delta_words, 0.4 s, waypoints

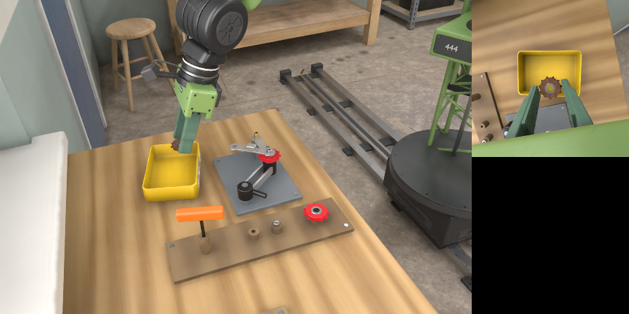R -132 444 632, -33 94 -9, -29 -1 96, 40. Camera 517, -4 60 80, 100 7 0

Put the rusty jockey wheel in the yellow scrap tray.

R left 20 down 17 near 5 tipnear 1 cw 4 tipleft 1 close 9
